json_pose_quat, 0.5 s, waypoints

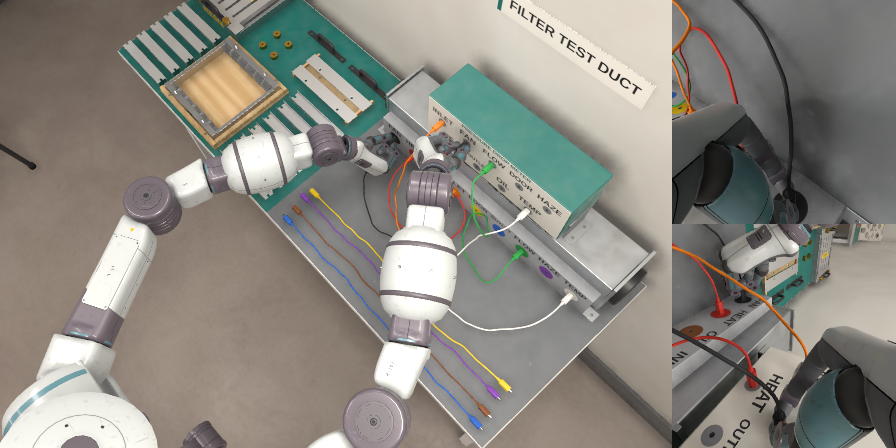R 1119 65 277, 87 -12 -48, 2 98 -20, 0, tips 20 45 153, 26 72 154, 9 56 79. L 1103 292 51, 89 24 -40, 1 85 52, 0, tips 20 -43 153, 26 -70 154, 9 -56 79. Base. Camera 546 -370 1479, 18 37 -91, 75 -65 -12
{"right": {"position": [1.119, 0.065, 0.277], "rotation": [0.501, -0.042, 0.860, -0.091], "gripper": 0.000, "thumb": [0.020, 0.045, 0.153], "index": [0.026, 0.072, 0.154], "middle": [0.009, 0.056, 0.079]}, "left": {"position": [1.103, 0.292, 0.051], "rotation": [0.497, 0.144, 0.824, 0.231], "gripper": 0.000, "thumb": [0.020, -0.043, 0.153], "index": [0.026, -0.070, 0.154], "middle": [0.009, -0.056, 0.079]}, "base": [0.000, 0.000, 0.000]}

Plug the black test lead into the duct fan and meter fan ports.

{"right": {"position": [1.122, 0.064, 0.274], "thumb": [0.020, 0.044, 0.153], "index": [0.027, 0.073, 0.154], "middle": [0.009, 0.055, 0.078]}, "left": {"position": [1.111, 0.293, 0.047], "rotation": [0.497, 0.146, 0.824, 0.231], "thumb": [0.025, -0.075, 0.140], "index": [0.030, -0.040, 0.140]}}
